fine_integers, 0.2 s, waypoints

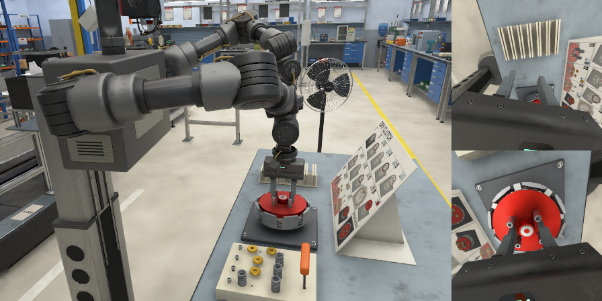R 516 -1 97, 0 0 -100, -100 10 0, 44. L 520 277 222, 0 0 -100, 90 -43 0, 46. Base. Camera 493 -869 575, -15 92 -36, 99 15 -2
51630,-116,9656,-21076,23295,-4,4358,52010,27690,22241,-26563,-16762,-2,4557,0,0,0

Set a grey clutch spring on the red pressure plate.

51657,-201,10238,-21078,23293,-7,4358,52012,27698,22243,-26562,-16762,0,4556,-2,-1,2
